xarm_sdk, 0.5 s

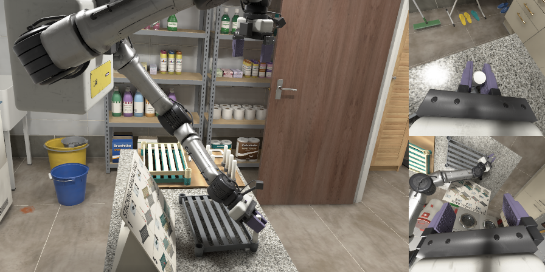R 511 76 1436, 1 2 -100, 69 -72 -1, 94. L 591 4 902, 77 -31 -56, -38 -93 0, 18. Base. Camera 364 -1010 1567, 2 94 -34, 100 0 7
right.set_servo_cartesian([510.8, 76.1, 1435.9, -179.3, -1.2, 43.9])
right.set_gripper_position(850)
left.set_servo_cartesian([591.0, 3.8, 902.0, 179.8, -56.0, -22.0])
left.set_gripper_position(163)
base.move(0.0, 0.0, 0.0)

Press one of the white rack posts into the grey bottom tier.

right.set_servo_cartesian([510.7, 76.0, 1435.7, -179.3, -1.2, 43.9])
left.set_servo_cartesian([590.9, 3.2, 890.9, 179.6, -56.1, -21.8])
left.set_gripper_position(4)
base.move(-0.1, 0.1, 0.0)
